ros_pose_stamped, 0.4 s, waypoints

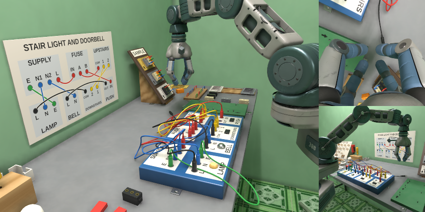R 397 -503 162, 0 1 -100, 58 -81 -1, 28, tips 0 -23 158, 23 0 157, 0 24 157, -23 0 157. Base. Camera 651 449 396, -16 -93 -33, -98 18 -5
pose: {position: {x: 0.3967, y: -0.5029, z: 0.1620}, orientation: {x: -0.952, y: -0.306, z: 0.001, w: 0.004}}
gripper: {position: 0.0281}
thumb: {thumb_x: 0.0000, thumb_y: -0.0233, thumb_z: 0.1575}
index: {index_x: 0.0232, index_y: 0.0000, index_z: 0.1571}
middle: {middle_x: 0.0000, middle_y: 0.0238, middle_z: 0.1572}
ring: {ring_x: -0.0234, ring_y: 0.0000, ring_z: 0.1574}
base: {forward: 0.0000, left: 0.0000, turn_left: 0.000}

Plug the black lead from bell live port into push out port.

pose: {position: {x: 0.4300, y: -0.5420, z: 0.1252}, orientation: {x: -0.905, y: -0.426, z: -0.003, w: 0.002}}
gripper: {position: 0.0184}
thumb: {thumb_x: 0.0000, thumb_y: -0.0178, thumb_z: 0.1564}
index: {index_x: 0.0184, index_y: 0.0000, index_z: 0.1560}
middle: {middle_x: 0.0000, middle_y: 0.0184, middle_z: 0.1560}
ring: {ring_x: -0.0170, ring_y: 0.0000, ring_z: 0.1562}
